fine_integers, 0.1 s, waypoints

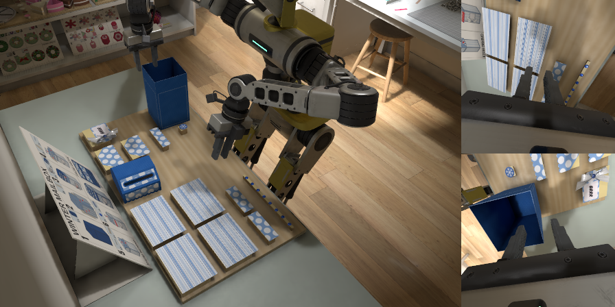R 402 -209 251, 0 -1 -100, 100 -7 1, 44. L 390 204 183, 33 1 -94, -94 0 -33, 21. Base. Camera 854 924 1018, -41 -59 -70, -83 56 2
40243,-20864,25143,22961,21327,-12,4445,39020,20420,18284,-20308,20355,-3430,2129,0,0,0

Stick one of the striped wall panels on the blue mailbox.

40228,-20862,25197,22874,21504,34,4444,39727,20553,12853,-19475,19481,-4833,2129,-4,-2,-1
